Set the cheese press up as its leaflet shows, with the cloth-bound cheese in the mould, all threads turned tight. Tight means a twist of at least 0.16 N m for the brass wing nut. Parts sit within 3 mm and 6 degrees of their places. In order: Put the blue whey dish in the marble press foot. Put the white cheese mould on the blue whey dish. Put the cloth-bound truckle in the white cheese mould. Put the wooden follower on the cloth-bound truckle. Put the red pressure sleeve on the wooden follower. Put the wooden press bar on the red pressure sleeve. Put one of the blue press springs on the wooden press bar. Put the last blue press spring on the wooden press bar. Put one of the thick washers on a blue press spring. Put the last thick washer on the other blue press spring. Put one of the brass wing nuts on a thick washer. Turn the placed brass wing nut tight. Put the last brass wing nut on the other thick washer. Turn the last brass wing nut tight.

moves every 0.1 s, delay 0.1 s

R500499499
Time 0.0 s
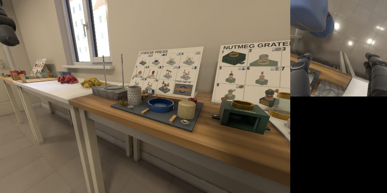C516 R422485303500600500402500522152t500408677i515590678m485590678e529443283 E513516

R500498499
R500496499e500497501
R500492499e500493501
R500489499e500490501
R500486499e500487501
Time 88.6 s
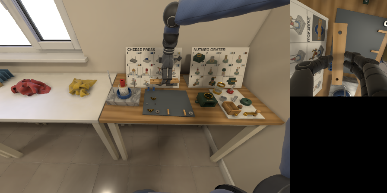C542 R534595401500600501505501400030t500472676i515525678m485525678e622482342 E494542

R458463501500503500500e457466497
R456464499500503500500e459471498
R456466497500502500500
R456468495500502500500
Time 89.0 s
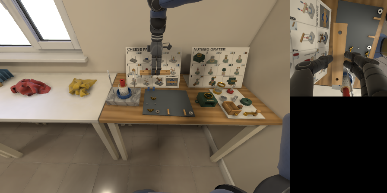C542 R516580402500600500501500400030t500472676i515525678m485525678e605469342 E494542

R455470492500503500500e462479496
R454470488500503500500e459473490
R454471484501502500500e462478491
R454474481501502500500e467487496
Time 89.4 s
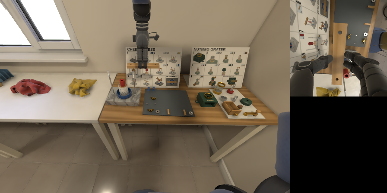C542 R497567399500600500498500400030t500472676i515525678m485525678e588460340 E494542

R455479478500502501500e470492498
R456483475499502501500e472493499
R460489473500502500500
R465496472
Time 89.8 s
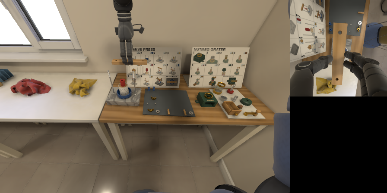C542 R479558391500600500495500400030t500472676i515525678m485525678e575454338 E494542

R474506476500501500500
R484514484
R492515491
R496512496
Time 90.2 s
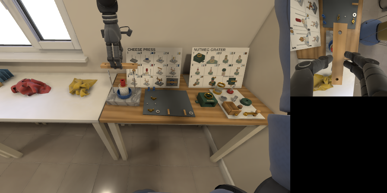C542 R468560382501600501493501400030t500472676i515525678m485525678e568455339 E494542

R498506498
R499501498500500501500
R499499498
hold
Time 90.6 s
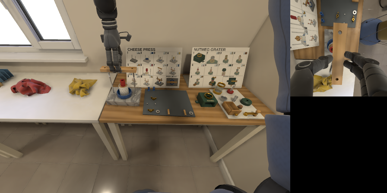C542 R467564381500600501493501400030t500472676i515525678m485525678e568457341 E494542

hold
R499499500
R499499502
R499499504499500500500
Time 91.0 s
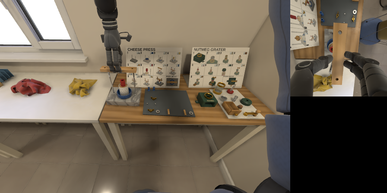C542 R467564381500600501493501400030t500472676i515525678m485525678e569457341 E494542

R499499505
R500500505
R500500504500501499500
R499499504
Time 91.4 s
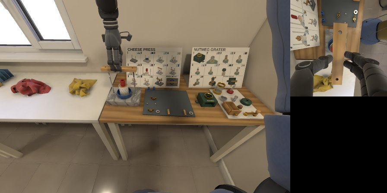C542 R467564383500600499493499400030t500472676i515525678m485525678e568458342 E494542

R498499504
R499500504e495501501
R500501504499500500500e495501501
R499500504
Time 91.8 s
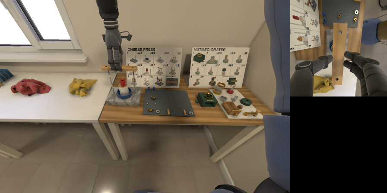C542 R467565386501600499492499400030t500472676i515525678m485525678e566458342 E494542

R499500505
R499501504500500499500
R499503502
R499504500
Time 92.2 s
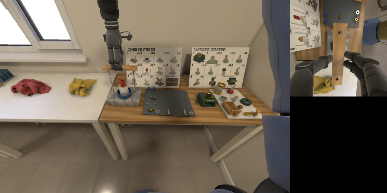C542 R467566388501600498492498400030t500472676i515525678m485525678e565458342 E494542

R500503499
R500502498
R499501498
R498501499500500500500
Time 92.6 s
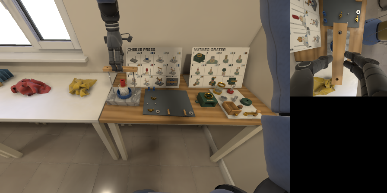C542 R467567388501600498492498400030t500472676i515525678m485525678e565459343 E494542

R499501499
R499502499
R499502499
R499502499
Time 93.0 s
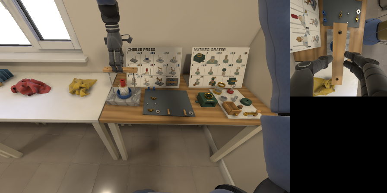C542 R467569388501600498492498400030t500472676i515525678m485525678e565460344 E494542

R499503499
R499504498
R499504498
R499504499
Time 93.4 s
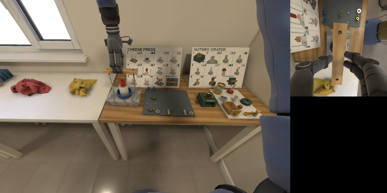C542 R467571388501600498492498400030t500472676i515525678m485525678e565461345 E494542

R499505499
R499505499
R499504499
R499504499
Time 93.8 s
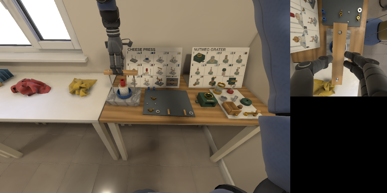C542 R467573388501600498492498400030t500472676i515525678m485525678e565462346 E494542

R499504498
R499504498
R499504499
R499504499
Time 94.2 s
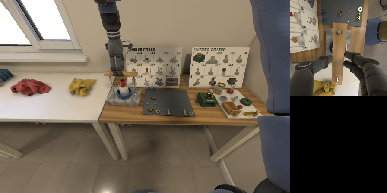C542 R467576388501600498492498400030t500472676i515525678m485525678e565463347 E494542

R499504499
R499504498
R499505498
R499505499
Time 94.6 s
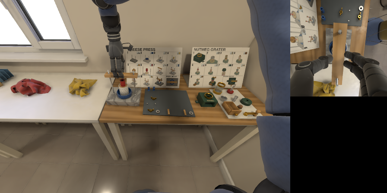C542 R467578388501600498492498400030t500472676i515525678m485525678e565465348 E494542

R499504499
R499504499
R499504499
R500504499
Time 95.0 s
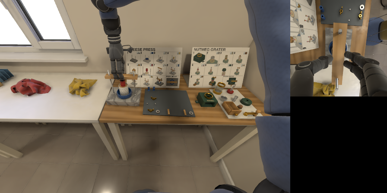C542 R467580388501600498492498400030t500472676i515525678m485525678e565466349 E494542

R500504498
R499504498
R499504499
R499504499
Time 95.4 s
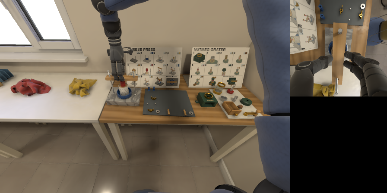C542 R467583388501600498492498400030t500472676i515525678m485525678e565467350 E494542

R499504499e499503502
R499503499e498502502
Re499502502
hold
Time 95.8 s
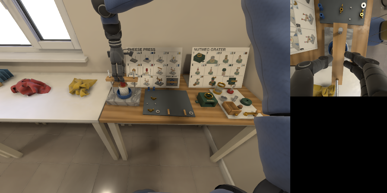C542 R467585388501600498492498400030t500472676i515525678m485525678e565468350 E494542

hold
Rt500510497i500492498m500492498
Rt500499500i500499500m500499500
R499498499t500498500i500501500m500501500
R499496499t500498500i500503500m500503500
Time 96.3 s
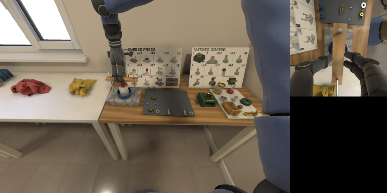C542 R467585388501600498492498400033t500470677i515526679m485526678e565468351 E494542

R499490499501500501500t500497500i500504500m500504500
R500482500502500501500t500495500i500507500m500507500
R505476509t500496500m500505500
R509475521t500498500
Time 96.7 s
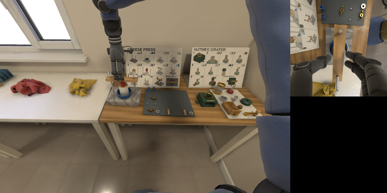C542 R467580389500600500492500400043t500466677i515531679m485531679e567466349 E494542

R516481533e503495495
R523489540i500500499e504499498
R531498538e511503502
R537505532501499500500e518506504
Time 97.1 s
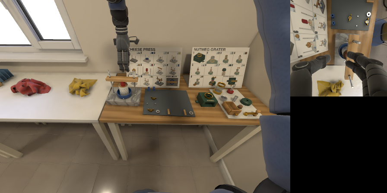C542 R476573403500600499492499400045t500465677i515533678m485533678e568463347 E494542

R542512521e527509504
R544518511e532511503
R544524501e536512502
R541528495
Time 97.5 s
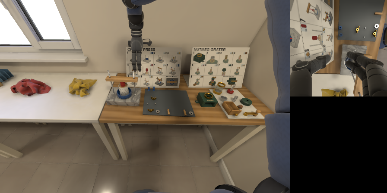C542 R494580411499600499493499400045t500465677i515533678m485533678e579466348 E494542

R535533492
R528536492
R517537494
R507535497e506519511
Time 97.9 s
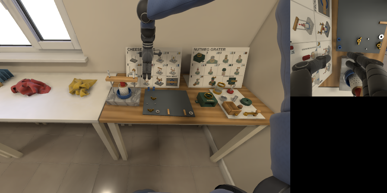C542 R508595409500600500493500400045t500465677i515533678m485533678e593473349 E494542

R501530498e500516510
R499522499500499500500
R499515499
R500508499
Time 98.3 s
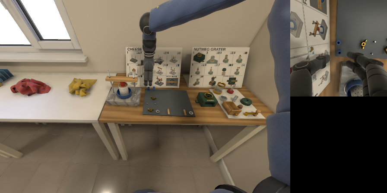C542 R509607409500600499494499400045t500465677i515533678m485533678e595479353 E494542

R500503498
hold
hold
hold
R499503499t500505500i500496500m500494499
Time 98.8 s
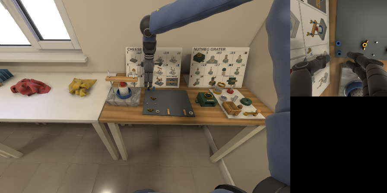C542 R509608408500600500494500400045t500465677i515533678m485533678e595481353 E494542

R500508499
R500511499t500505500i500496500
R500511499t500505500i500496500m500496500
R500511499t500505500i500496500m500496500
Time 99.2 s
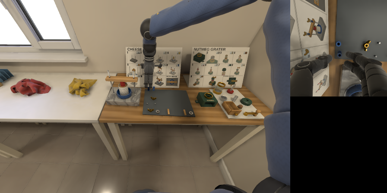C542 R509612409500600500494500400035t500470677i515529678m485527678e595483355 E494542

R500511499t500505500i500496500m500496500
R499510499t500505500i500496500m500496500
R499509499t500505500i500496500m500496500
R499506499t500505500i500496500m500496500e497503503
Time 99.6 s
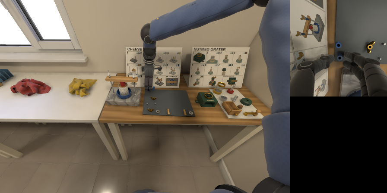C542 R509617409500600500494500400024t500477677i515524678m485523678e595486356 E494542

R499504499t500505500i500496500m500496500e497501502
Rt500505500i500496500m500496500e499502502
Rt500505500i500496500m500496500
Rt500505500i500496500m500496500
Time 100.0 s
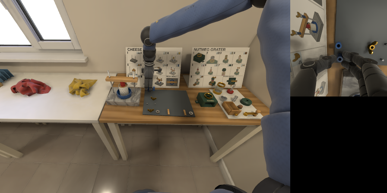C542 R509620409500600500494500400014t500483677i515520678m485518678e594487357 E494542

Rt500505500i500496500m500496500
Rt500505500i500496500m500496500
Rt500499500i500501500m500496500
Rt500499500i500501500m500496500
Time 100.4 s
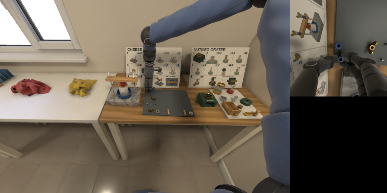C542 R509620409500600500494500400006t500487677i515517678m485514678e595487357 E494542

Rt500504498i500497499m500499499
hold
hold
R499490499501500499500t500503499m500499499
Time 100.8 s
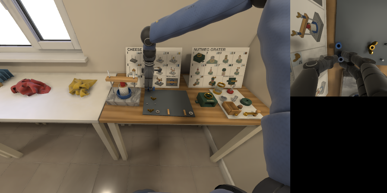C542 R509620409500600500494500400005t500488676i515517678m485513677e595487357 E494542

R499480498
R499468498
R499460498m500499500
R499452500e500477485
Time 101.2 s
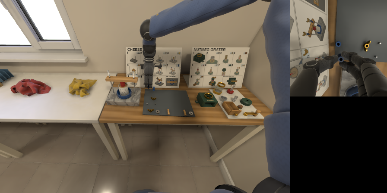C542 R509610408500600501494501400004t500488676i515517678m485513677e595483355 E494542

R497449499e496475484
R490448496e491475485
R481450493e486477488
R472455491i500496499e478480492
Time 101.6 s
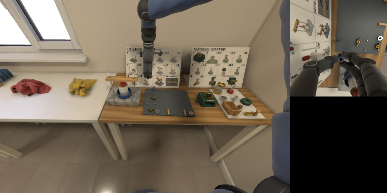C542 R507589408500600501494501400004t500488676i515517678m485513677e594471348 E494542

R465461489t500503499m500498500e473482494
R459465487
R457468486
R456472485
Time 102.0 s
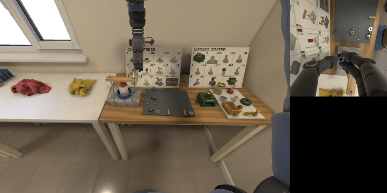C542 R492573403500600501494501400004t500488676i515517678m485512678e584463344 E494542

R454474485
R453477485e462491496
R451479484e460491496
R451482484e460494497
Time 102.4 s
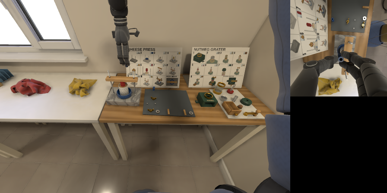C542 R473563397501600500494501400004t500488676i515517678m485512678e569458342 E494542

R453485484e461497498
R457490486e465500498
R462494488
R470500490
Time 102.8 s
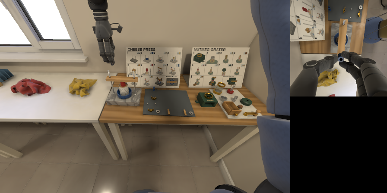C542 R454557392501600500494500400004t500488676i515517678m485512678e553455340 E494542

R478505492
R488508495
R496507498
R499504499
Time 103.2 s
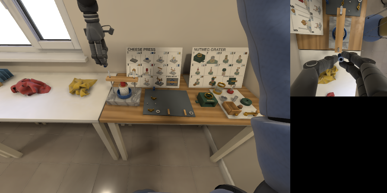C542 R446560389501600500494501400004t500488676i515517678m485512678e546457341 E494542

hold
R499499498
hold
hold
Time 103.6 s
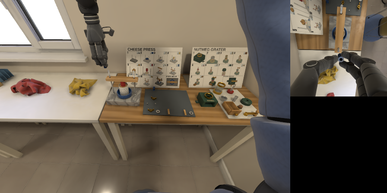C542 R446561389500600500494501400004t500488676i515517678m485512678e546457341 E494542

R501500500
R502501502499500500500
R503501502
R503502502
